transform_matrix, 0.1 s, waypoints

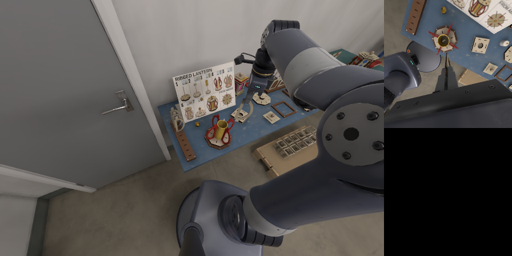R 450 100 346, 0 1 -100, 100 1 0, 4. Base. Camera 7 178 717, 52 19 -83, 35 -94 0
matrix: -0.005 1.000 0.002 0.450 1.000 0.005 0.008 0.100 0.008 0.002 -1.000 0.346; gripper: 0.004
base: 0.000 0.000 0.000

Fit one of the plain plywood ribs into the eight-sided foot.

matrix: -0.012 1.000 0.010 0.449 1.000 0.012 0.005 0.108 0.005 0.010 -1.000 0.229; gripper: 0.000
base: 0.000 0.000 -0.001
